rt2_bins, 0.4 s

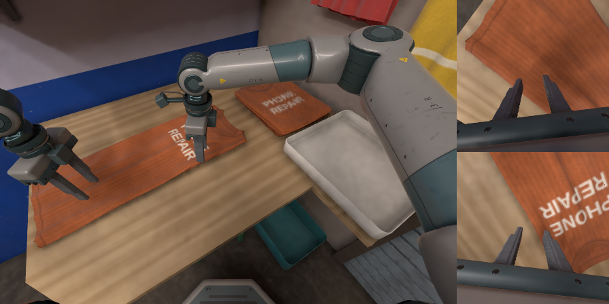R 533 85 869, 0 5 -100, 100 -5 0, 44. L 407 386 868, -1 -9 -100, 100 -5 0, 44. Base. Head 0 50. Camera 132 3 1350, 64 0 -77, 0 -100 0

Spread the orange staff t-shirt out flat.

0 125 142 127 128 128 115 159 148 124 128 124 130 115 160 128 128 128 128 128
